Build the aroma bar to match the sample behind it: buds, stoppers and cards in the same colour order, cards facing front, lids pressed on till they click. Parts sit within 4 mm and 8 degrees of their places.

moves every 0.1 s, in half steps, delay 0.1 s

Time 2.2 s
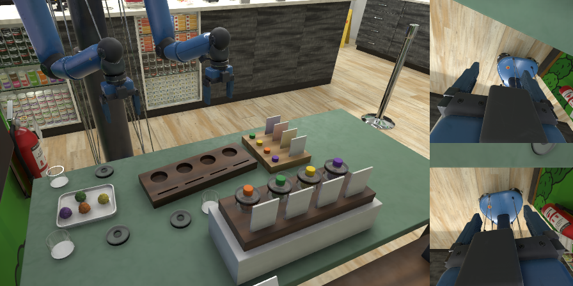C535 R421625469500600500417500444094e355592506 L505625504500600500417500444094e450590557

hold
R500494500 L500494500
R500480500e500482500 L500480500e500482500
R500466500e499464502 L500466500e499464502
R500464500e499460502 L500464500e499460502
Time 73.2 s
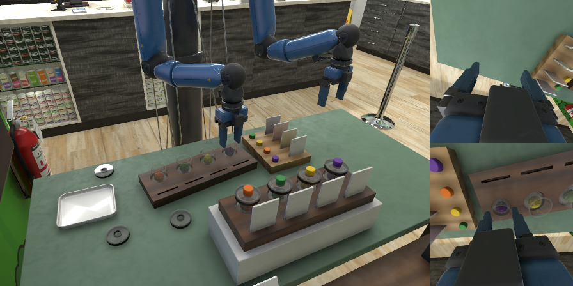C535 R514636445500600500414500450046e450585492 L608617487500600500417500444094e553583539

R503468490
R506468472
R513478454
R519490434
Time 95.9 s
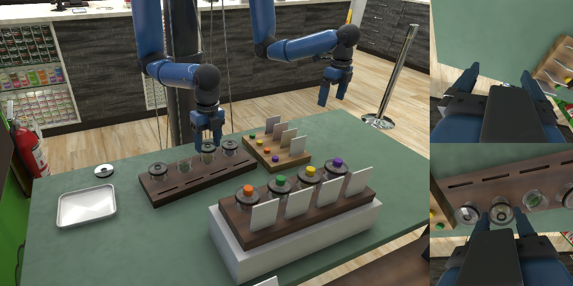C535 R496633434500600500414500449056e446585496 L608617486500600500417500444094e553583539

R502508501
R502516501
R502518501
R500518500
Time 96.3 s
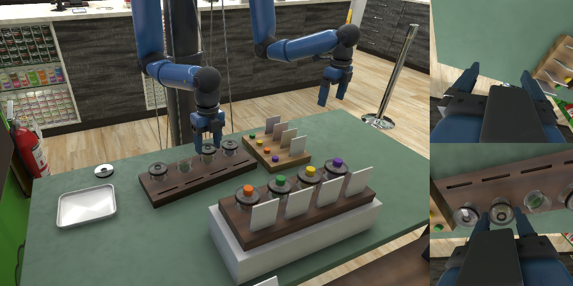C535 R496635435500600500414500449056e446585496 L608617487500600500417500444094e553583539

R500518500
R499516502
R500510500
R500508500
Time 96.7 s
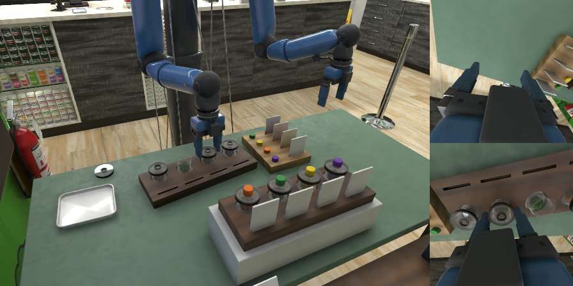C535 R496638435500600500414500449056e446585497 L608617487500600500417500444094e553583539

R500498500500500500500
R500490500
R500488500
hold
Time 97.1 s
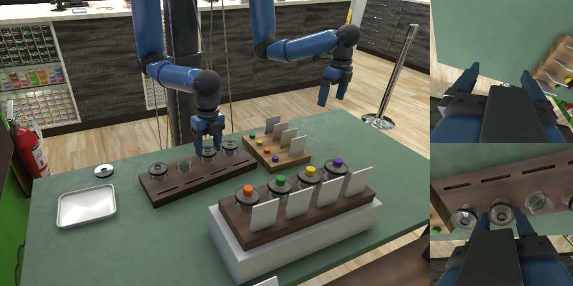C535 R496637435500600500414500449056e446585497 L608617486500600500417500444094e553583539

hold
hold
hold
hold
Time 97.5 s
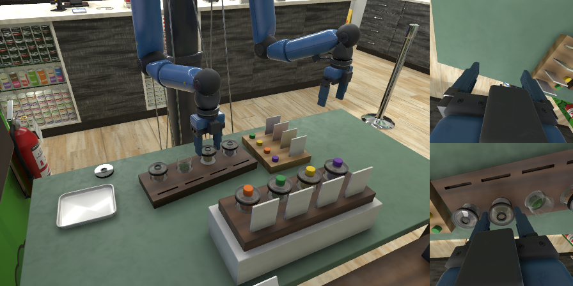C535 R496636435500600500414500449056e446585497 L608617487500600500417500444094e553583539

R501506498
R500512500
hold
hold
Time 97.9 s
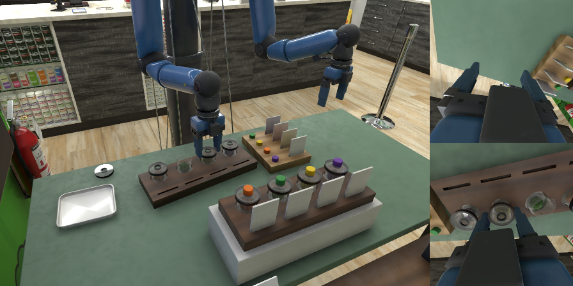C535 R496638435500600500414500449056e446585497 L608617486500600500417500444094e553583539

hold
R500500500500500500522
hold
hold
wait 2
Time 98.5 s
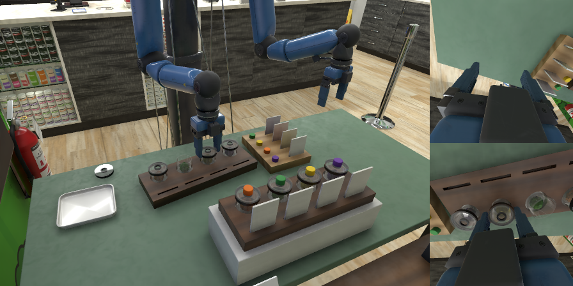C535 R496638435500600500414500449060e446585497 L608617487500600500417500444094e553583539

R500500500
R500498500
R497480500
R493464499
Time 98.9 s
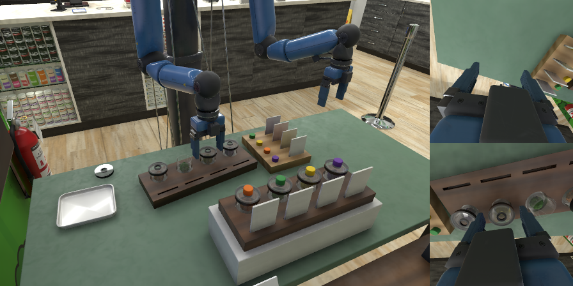C535 R496637435500600500414500449078e446585497 L608617487500600500417500444094e553583539

R477462497
R456466491
R431476484
R412486477
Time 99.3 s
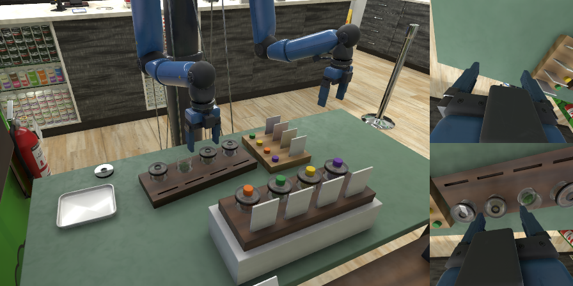C535 R491630434500600500414500449078e445585498 L608617487500600500417500444094e553583539

R400496473
R397502470
R397508470
R395510472
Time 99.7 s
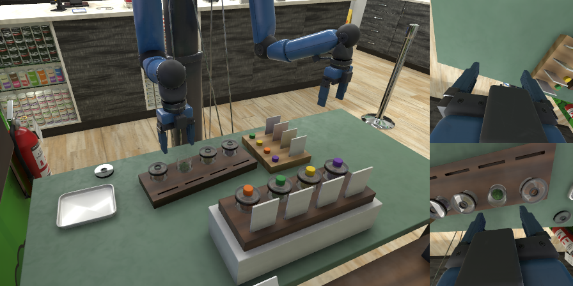C535 R470628428501600500414501449078e446584503 L608617487500600500417500444094e553583539

R394510473
R393510478
R391512481
R391514486
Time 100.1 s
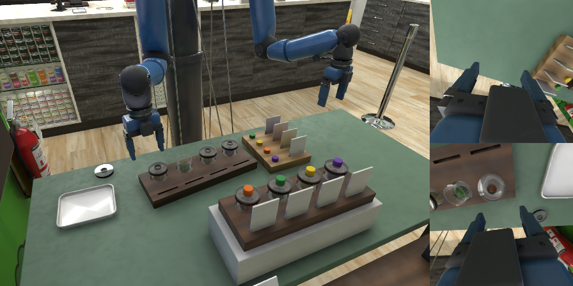C535 R447631422501600500414501449078e450585501 L608617487500600500417500444094e553583539

R392518495
R395522502
R403528511
R417532516
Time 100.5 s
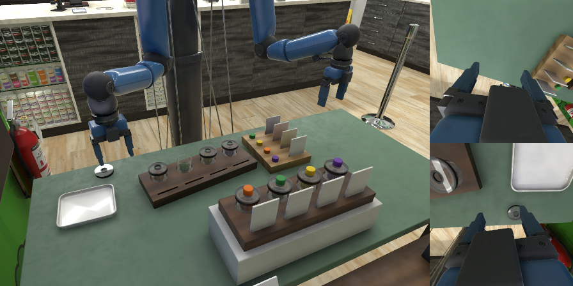C535 R424634421501600500414501449078e451585496 L608617486500600500417500444094e553583539

R444534517
R467534513
R487522507
hold
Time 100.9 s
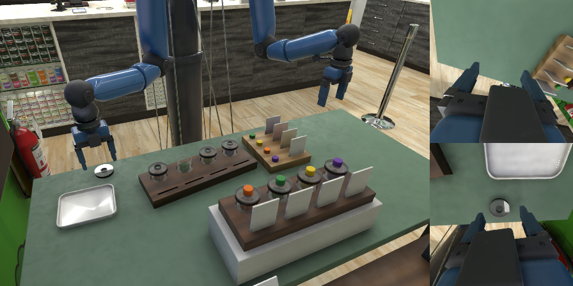C535 R411642424501600500414501449078e450585494 L608617487500600500417500444094e553583539

R500500500
hold
R500500500
R506508505
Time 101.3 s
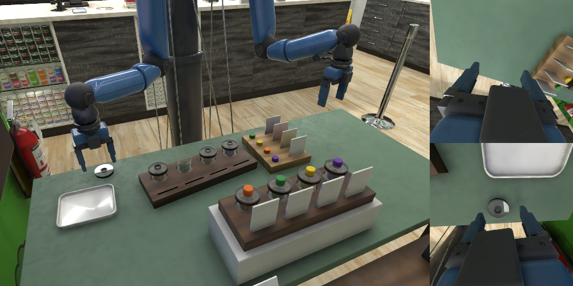C535 R411643424500600500414500449078e450585494 L608617487500600500417500444094e553583539

R511516511
R508526509
R505532504
R502530501
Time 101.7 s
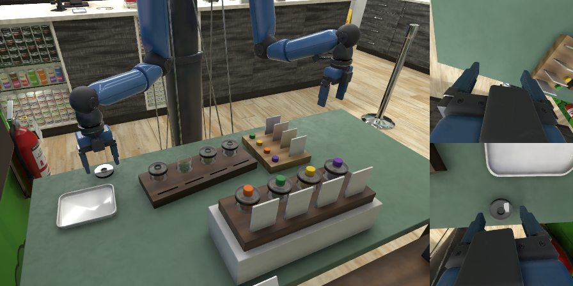C535 R412647426500600500414500449078e451585496 L608617487500600500417500444094e553583539

R500526500
R498516499
hold
hold
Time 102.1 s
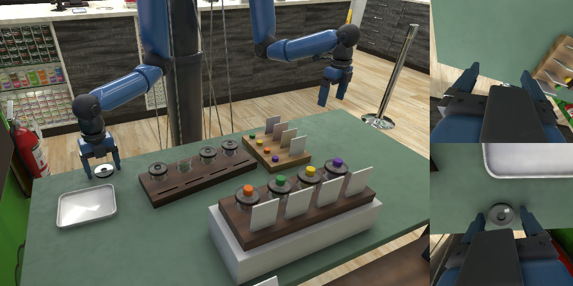C535 R412652426500600500414500449078e451585496 L608617486500600500417500444094e553583539

hold
R502498501500500500460
R502498501500500500460
R500500500500500500460
R500500500500500500460
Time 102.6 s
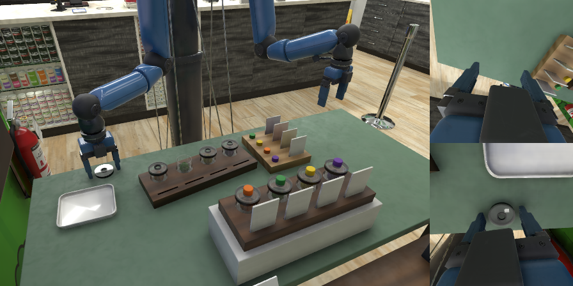C535 R413652426500600500414500449069e451585496 L608617487500600500417500444094e553583539

R500500500500500500460
R500500500500500500490
R500488500500500500490
R502468497500500500490
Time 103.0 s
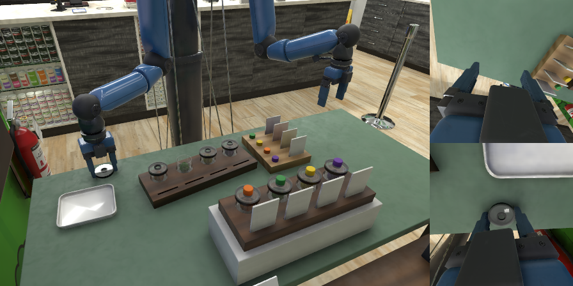C535 R413651426500600500414500449056e451585496 L608617487500600500417500444094e553583539

R515452494
R536444490
R561446487
R583452488
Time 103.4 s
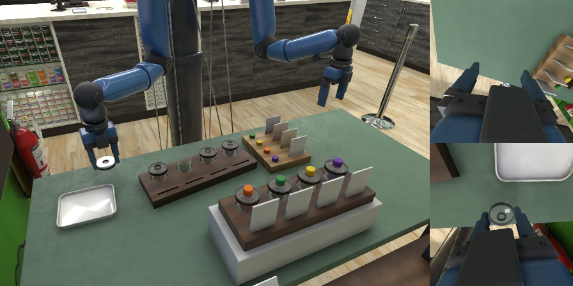C535 R418641424499600500414499449056e451585497 L608617487500600500417500444094e553583539

R596462491
R603470494
R608476498
R608480501
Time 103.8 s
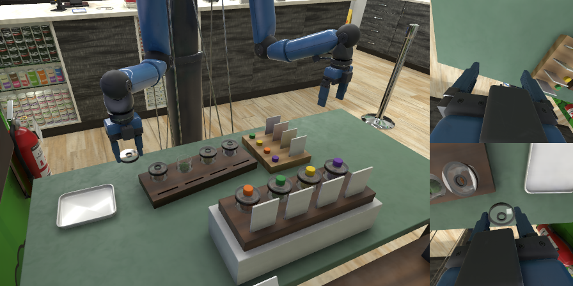C535 R439633422499600500414499449056e451585501 L608617487500600500417500444094e553583539

R607484502
R609488504
R604494503
R594500502
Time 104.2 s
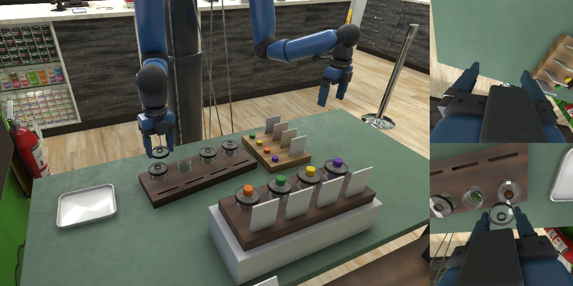C535 R463629423499600500414499449056e448585501 L608617487500600500417500444094e553583539

R574510502
R550520501
R527518501
R509510502
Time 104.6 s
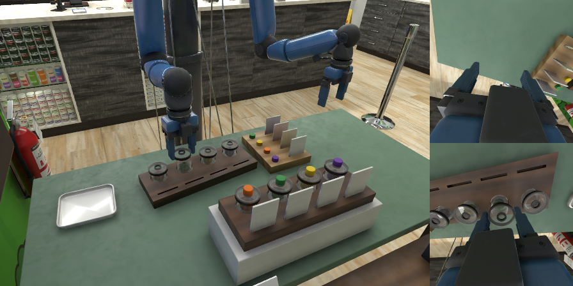C535 R477632424500600500414500449056e448585497 L608617486500600500417500444094e553583539

hold
R500500500
hold
R500504500
R500512500
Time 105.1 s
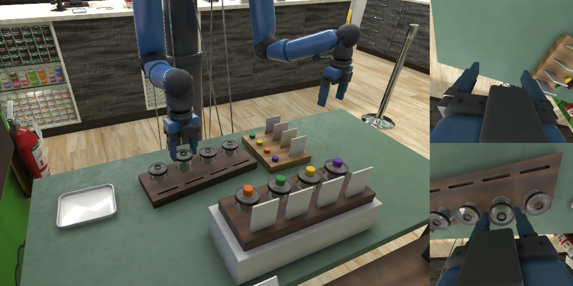C535 R478633424500600500414500449056e448585497 L608617487500600500417500444094e553583539

R500518500
R500518500
R500516500
R499518502
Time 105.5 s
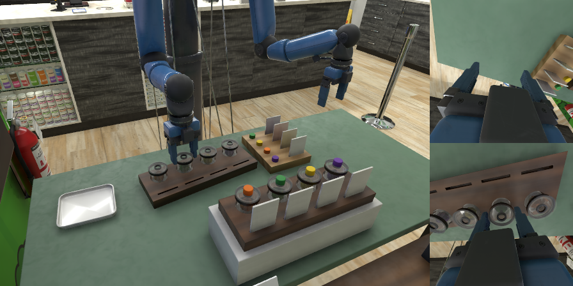C535 R478636423500600500414500449056e447585497 L608617487500600500417500444094e553583539

R500514500
R500510500
R500504500
R500494500
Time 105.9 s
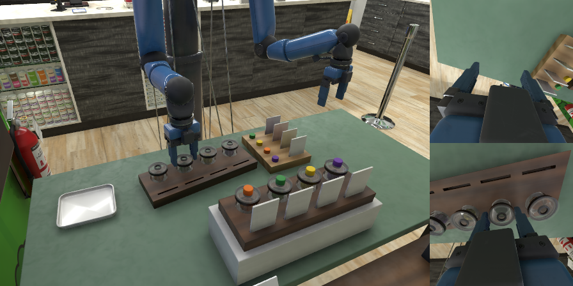C535 R478638424500600500414500449056e447585497 L608617487500600500417500444094e553583539

R500488500
hold
hold
hold
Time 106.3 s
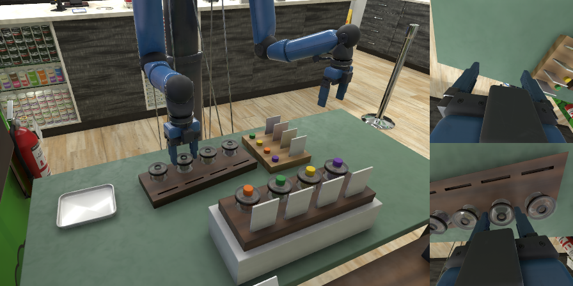C535 R478636423500600500414500449056e447585497 L608617486500600500417500444094e553583539

hold
hold
R498506499
R500512500
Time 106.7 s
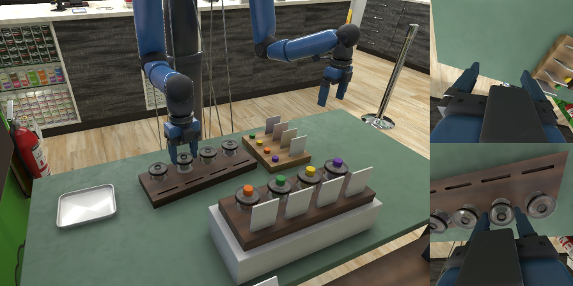C535 R478636424500600500414500449056e447585497 L608617487500600500417500444094e553583539

R500508500
hold
R500502500
hold
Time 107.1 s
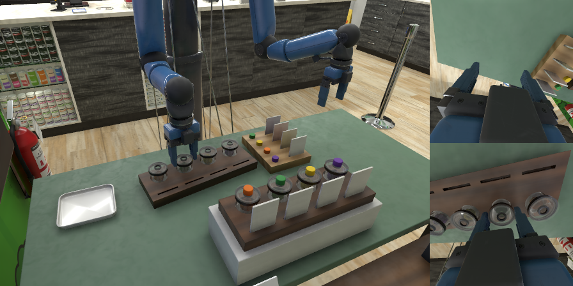C535 R478638424500600500414500449056e447585497 L608617487500600500417500444094e553583539

R500502500500500500514
hold
hold
hold
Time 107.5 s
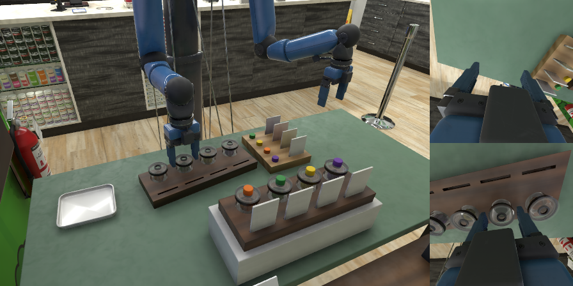C535 R478638424500600500414500449070e447585497 L608617487500600500417500444094e553583539

R500496500
R502480501
R507464501
R524460501
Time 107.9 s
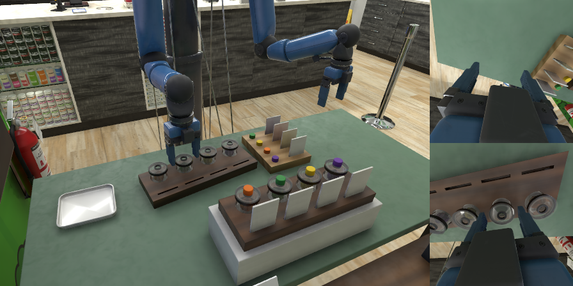C535 R478635424500600500414500449070e447585497 L608617487500600500417500444094e553583539

R546466503
R571474507
R593482511
R603490514
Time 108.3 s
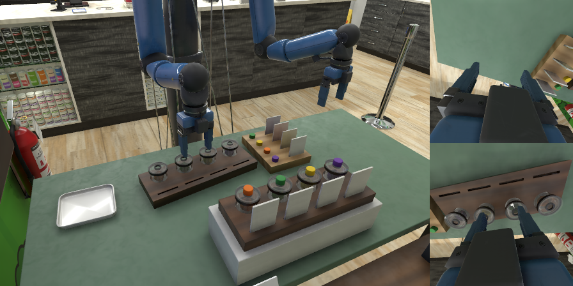C535 R490628425500600500414500449070e449585493 L608617487500600500417500444094e553583539

R605494515
R606498517
R606502517
R606504517
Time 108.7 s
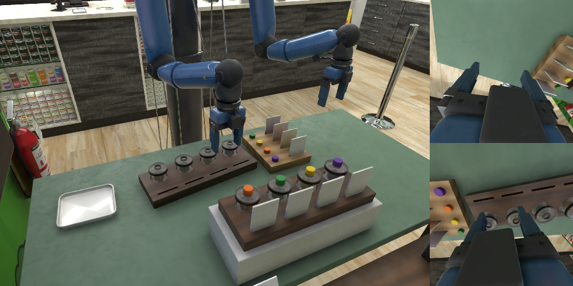C535 R516628429499600500414499449070e459584483 L608617487500600500417500444094e553583539

R606506517
R607508515
R604512513
R588518510
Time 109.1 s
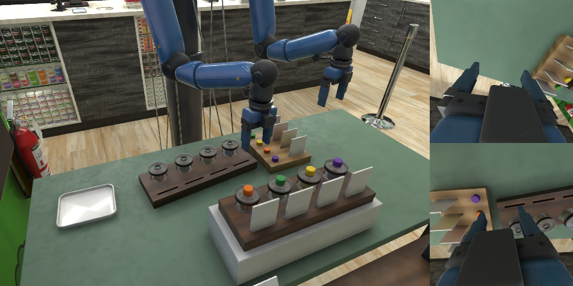C535 R536629432499600500414499449070e470582478 L608617487500600500417500444094e553583539

R571524507
R543530503
R520532500
R507520501
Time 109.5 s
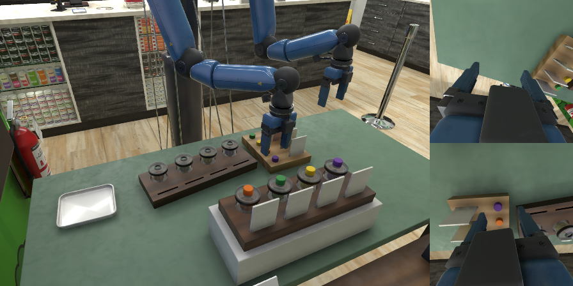C535 R549635433499600500414499449070e480578474 L608617487500600500417500444094e553583539

hold
hold
hold
R498500499500500500470
hold
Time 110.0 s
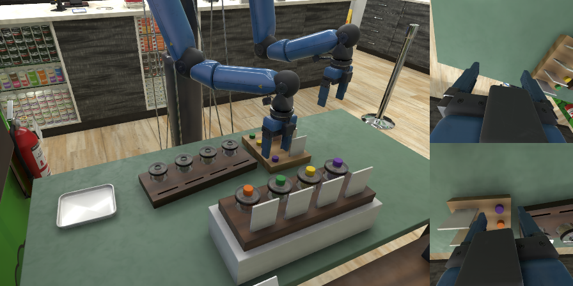C535 R550637433500600500414500449070e481577474 L608617487500600500417500444094e553583539

hold
hold
hold
hold
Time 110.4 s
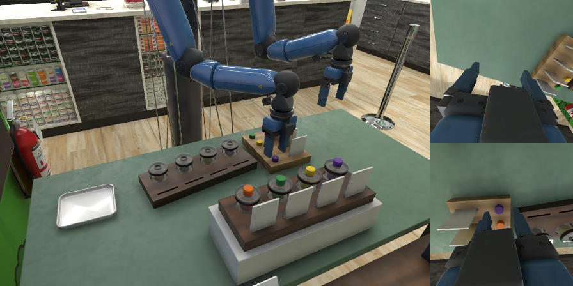C535 R550637433500600500414500449042e481577474 L608617487500600500417500444094e553583539

hold
hold
R503510502
R508526503
R508532503
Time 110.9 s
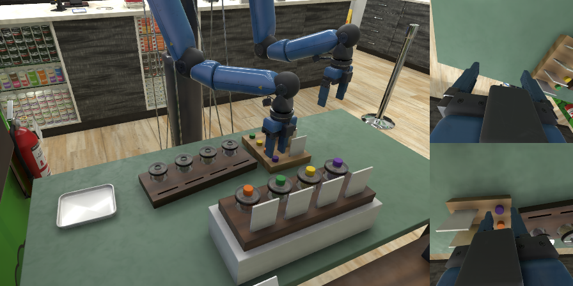C535 R550638433500600500414500449040e481577474 L608617487500600500417500444094e553583539

R503530502
R500522500
hold
hold
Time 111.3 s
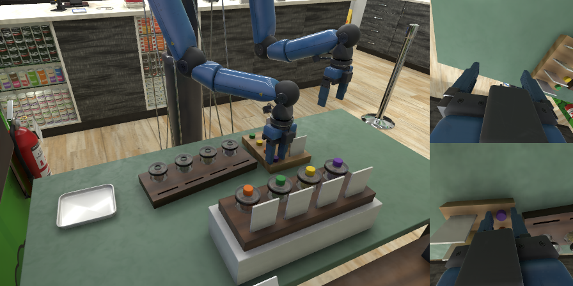C535 R551644434500600500414500449040e482577474 L608617487500600500417500444094e553583539

hold
hold
R500500500500500500460
hold
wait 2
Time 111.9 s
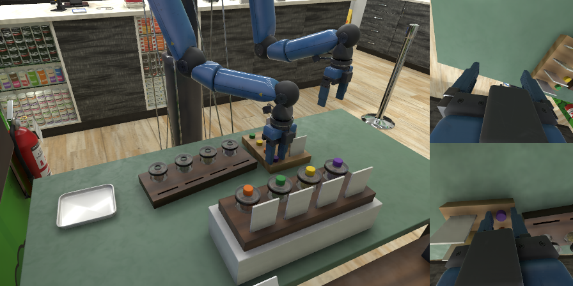C535 R551644434500600500414500449034e482577474 L608617487500600500417500444094e553583539

hold
hold
R499488502
R497470500
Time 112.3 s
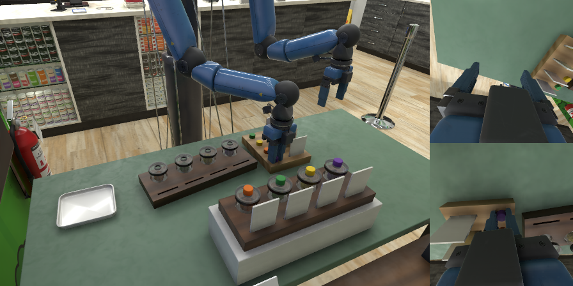C535 R551644434500600500414500449021e482577474 L608617487500600500417500444094e553583539

R486458505
R466454511
R441456520
R419458526
